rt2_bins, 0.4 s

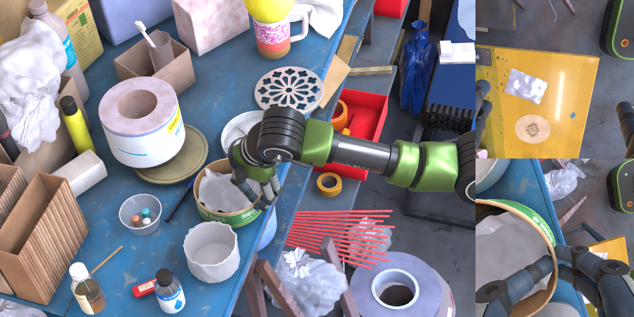R 838 -78 1317, 0 0 -100, -97 22 0, 0, tips 0 -8 144, 12 7 146, -12 7 146. L 601 222 944, 0 0 -100, -100 0 0, 126, tips 0 75 145, 12 -74 147, -12 -74 147. Camera 440 752 2527, 30 -58 -76, -94 -34 -11

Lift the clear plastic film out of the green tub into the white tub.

0 125 128 131 128 128 128 255 128 128 128 128 128 128 128 128 128 128 128 128 128 128 128 0 128 128 128 128 128 128 128 128 128
